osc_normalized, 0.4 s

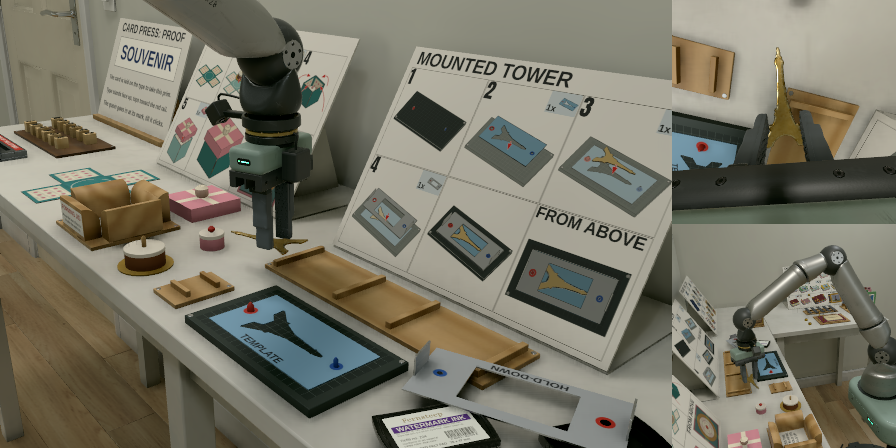R 534 -64 55, 0 0 -100, 94 33 0, 31. Base. Camera 59 -741 379, 61 71 -35, 76 -64 1

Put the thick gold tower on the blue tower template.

[-0.071, -0.101, 0.001, 0.003, -0.004, -0.446, 0.46, 0.000, 0.000, 0.000]
